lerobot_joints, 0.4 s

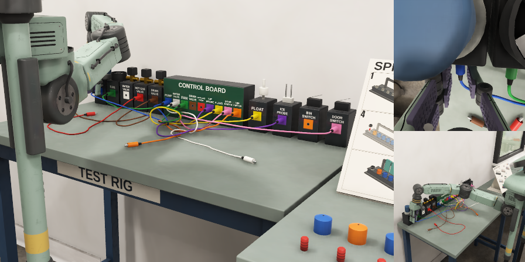R joints -22 104 -96 43 106 -85 57, 733 516 61, 5 18 -98, 13 -98 -17, 22. Torso joints 618. Base. Camera -339 -953 394, 72 65 -26, 67 -74 1
{"j1.pos": -21.9, "j2.pos": 103.6, "j3.pos": -96.0, "j4.pos": 42.9, "j5.pos": 105.6, "j6.pos": -85.3, "j7.pos": 57.4, "grip.pos": 18, "t1.pos": 618.5, "forward.pos": 0.0, "left.pos": 0.0, "turn_left.pos": 0.0}

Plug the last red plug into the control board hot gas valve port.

{"j1.pos": -21.3, "j2.pos": 105.5, "j3.pos": -94.5, "j4.pos": 44.2, "j5.pos": 105.8, "j6.pos": -87.3, "j7.pos": 59.1, "grip.pos": 18, "t1.pos": 618.5, "forward.pos": 0.0, "left.pos": 0.0, "turn_left.pos": 0.0}
